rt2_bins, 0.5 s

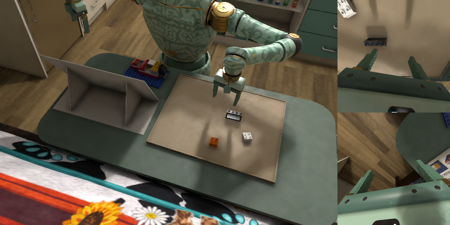R 455 -332 183, 0 0 -100, 35 94 0, 110. L 457 406 94, -1 -1 -100, -2 -100 1, 80. Base. Camera 1272 590 957, -56 -31 -77, -50 87 2

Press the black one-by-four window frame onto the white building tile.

0 128 128 128 128 128 128 0 135 166 115 129 128 170 69 128 128 128
